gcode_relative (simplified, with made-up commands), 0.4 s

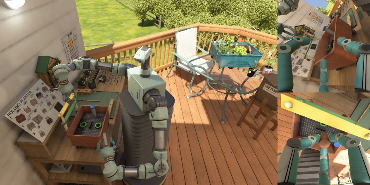R 542 -163 1221, -1 0 -100, -60 -80 0, 22, tips 0 -18 147, 17 11 147, -17 10 146. L 390 155 1076, -11 -99 0, -86 10 -50, 67, tips 0 42 146, 36 -21 147, -36 -21 146. Base. Camera 478 867 1999, -34 -72 -61, -91 42 1

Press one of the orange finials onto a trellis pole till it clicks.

T1 G91 G1 X49.9 Y47.9 Z14.2 A-0.1 B0.0 C-0.5 S7.7
T2 G91 G1 X0.0 Y0.5 Z-0.1 A0.0 B0.0 C0.0 S67.5
